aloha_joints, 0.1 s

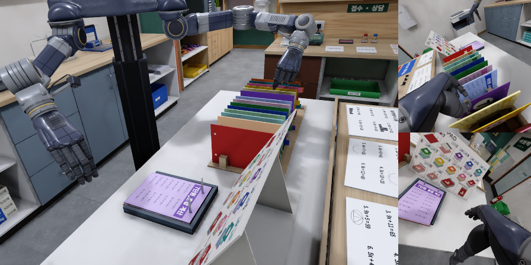R joints 19 76 -48 43 62 -71 -24, 710 -159 187, 0 0 -100, 81 58 0, 96, tips 15 -12 123, 21 106 124, 4 106 125, -13 107 122, -28 104 102. L joints 83 91 -94 52 134 -88 -67, 408 519 190, -17 -22 -96, -77 64 -1, 3, tips 15 -34 124, 16 -61 125, 6 -43 74, -10 -40 66, -21 -39 60. Torso joints 572. Base. Camera 1318 5 562, -85 19 -48, 25 97 -6
[1.451, 1.591, -1.644, 0.915, 2.334, -1.545, -1.169, 0.04, 0.015, -0.034, 0.124, 0.016, -0.061, 0.125, 0.006, -0.043, 0.074, -0.010, -0.040, 0.066, -0.021, -0.039, 0.060, 0.326, 1.320, -0.833, 0.745, 1.090, -1.237, -0.412, 1.00, 0.015, -0.012, 0.123, 0.021, 0.106, 0.124, 0.004, 0.106, 0.125, -0.013, 0.107, 0.122, -0.028, 0.104, 0.102, 0.572, 0.000, 0.000, 0.000]

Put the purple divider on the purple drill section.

[1.453, 1.571, -1.650, 0.921, 2.313, -1.522, -1.171, 0.03, 0.015, -0.033, 0.124, 0.015, -0.061, 0.124, 0.006, -0.043, 0.074, -0.010, -0.041, 0.065, -0.021, -0.039, 0.060, 0.327, 1.321, -0.833, 0.746, 1.090, -1.238, -0.411, 1.00, 0.015, -0.012, 0.123, 0.021, 0.106, 0.124, 0.004, 0.106, 0.125, -0.013, 0.107, 0.122, -0.028, 0.104, 0.102, 0.573, 0.000, 0.000, 0.000]
